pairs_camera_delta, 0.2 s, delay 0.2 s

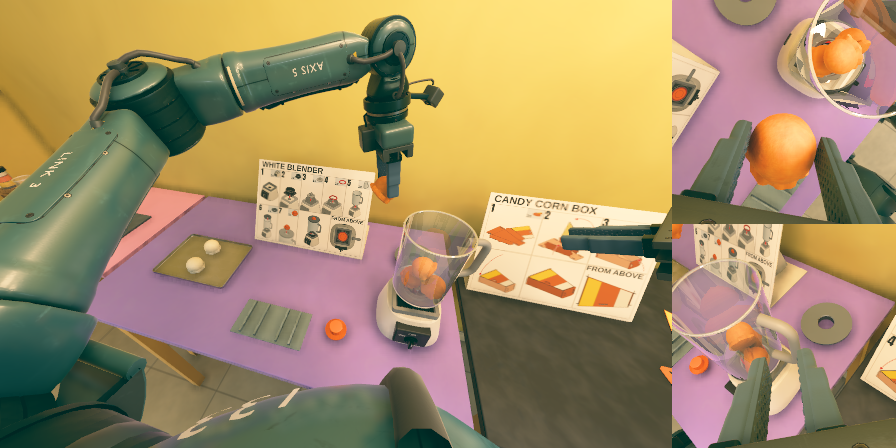R 357 21 332, -45 2 89, 83 -37 43, 21. L 100 -79 432, 16 74 65, 13 63 -76, 48. Base. Head 15 40. Camera 607, 0 -77 -64

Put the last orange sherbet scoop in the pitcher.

R: position x=+0 y=+0 z=+0 rotation rx=+0.0 ry=-0.1 rz=+0.0 | L: position x=+86 y=+53 z=-19 rotation rx=-0.5 ry=+1.8 rz=+10.4 grip=-2 | base forward=+0 left=+0 turn_left=+0.0
